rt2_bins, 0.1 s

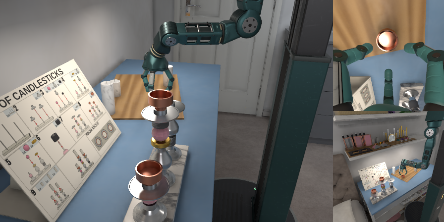R 395 67 863, -1 0 -100, -87 49 1, 69, tips 0 -43 152, 37 21 152, -37 21 152. Base. Camera 112 1040 1285, 21 -87 -45, -97 -24 1

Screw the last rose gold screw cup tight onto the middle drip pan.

0 128 126 121 128 128 128 136 128 128 128 128 128 128 128 128 128 128 128 128
